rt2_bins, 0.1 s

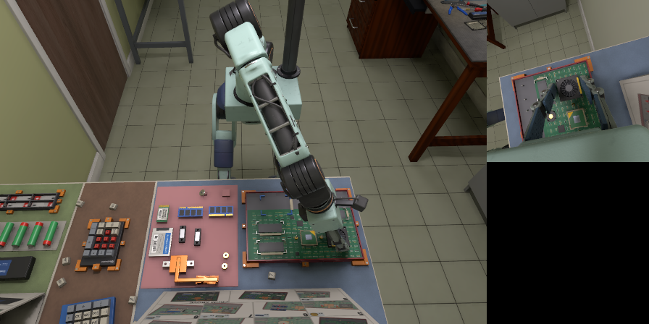R 589 190 897, 1 44 -90, 100 -1 1, 59. Base. Camera 922 -45 1648, -60 0 -80, 2 100 -2

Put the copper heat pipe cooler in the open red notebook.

0 128 126 132 128 128 123 146 128 128 128
